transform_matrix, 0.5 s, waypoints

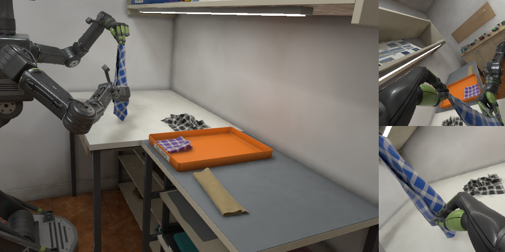R 462 26 965, -9 91 -40, 99 12 5, 0, tips 17 40 126, 24 49 125, 7 48 126, -10 43 56, -22 42 51. L 502 90 1200, 17 -54 -82, -23 79 -57, 0, tips 15 -41 125, 23 -49 125, 8 -47 125, -10 -43 56, -22 -42 51. Base. Camera 93 -1503 1318, 43 85 -30, 90 -43 7
right matrix: -0.089 0.992 -0.087 0.462 0.391 0.116 0.913 0.026 0.916 0.047 -0.398 0.965; gripper: 0.000; thumb: 0.017 0.040 0.126; index: 0.024 0.049 0.125; middle: 0.007 0.048 0.126; ring: -0.010 0.043 0.056; little: -0.022 0.042 0.051
left matrix: -0.959 -0.231 0.165 0.502 -0.284 0.790 -0.543 0.090 -0.005 -0.568 -0.823 1.200; gripper: 0.000; thumb: 0.015 -0.041 0.125; index: 0.023 -0.049 0.125; middle: 0.008 -0.047 0.125; ring: -0.010 -0.043 0.056; little: -0.022 -0.042 0.051
base: 0.000 0.000 0.000

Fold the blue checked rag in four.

right matrix: -0.138 0.987 0.083 0.450 0.627 0.022 0.779 -0.024 0.767 0.160 -0.622 0.985; thumb: 0.018 0.066 0.116; index: 0.021 0.041 0.122; middle: 0.005 0.037 0.119; ring: -0.010 0.044 0.056; little: -0.021 0.042 0.051
left matrix: -0.831 -0.456 0.318 0.488 -0.556 0.686 -0.470 0.108 -0.004 -0.567 -0.823 1.185; thumb: 0.017 -0.063 0.116; index: 0.021 -0.041 0.122; middle: 0.005 -0.037 0.120; ring: -0.010 -0.042 0.056; little: -0.021 -0.041 0.052
